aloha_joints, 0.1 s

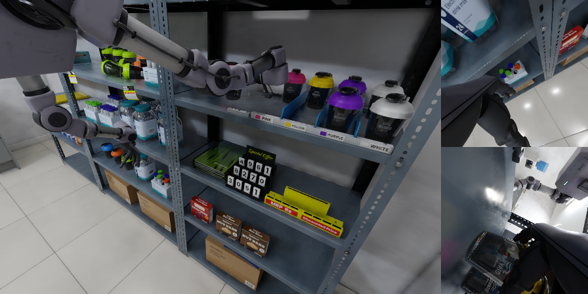R joints 54 16 48 92 -102 -161, 672 -180 1334, 61 76 -23, -78 62 0, 96, tips 15 -12 123, 26 105 124, 5 106 125, -16 106 122, -40 102 103. L joints 0 -3 63 -11 -56 14, 330 263 858, -50 0 -87, -85 -18 49, 96, tips 15 12 123, 26 -105 124, 5 -106 125, -16 -106 122, -40 -102 103. Torso joints 762. Base. Camera -136 -672 1529, 71 49 -50, 58 -81 3
[-0.003, -0.052, 1.097, -0.195, -0.983, 0.246, 1.00, 0.015, 0.012, 0.123, 0.026, -0.105, 0.124, 0.005, -0.106, 0.125, -0.016, -0.106, 0.122, -0.040, -0.102, 0.103, 0.937, 0.278, 0.846, 1.597, -1.780, -2.803, 1.00, 0.015, -0.012, 0.123, 0.026, 0.105, 0.124, 0.005, 0.106, 0.125, -0.016, 0.106, 0.122, -0.040, 0.102, 0.103, 0.762, 0.000, 0.000, 0.000]

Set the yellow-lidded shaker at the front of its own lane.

[-0.004, -0.052, 1.097, -0.195, -0.984, 0.246, 1.00, 0.015, 0.012, 0.123, 0.026, -0.105, 0.124, 0.005, -0.106, 0.125, -0.016, -0.106, 0.122, -0.040, -0.102, 0.103, 0.937, 0.279, 0.847, 1.597, -1.781, -2.802, 0.96, 0.015, -0.005, 0.124, 0.025, 0.096, 0.125, 0.005, 0.100, 0.125, -0.016, 0.101, 0.122, -0.039, 0.098, 0.105, 0.762, 0.000, 0.000, 0.000]
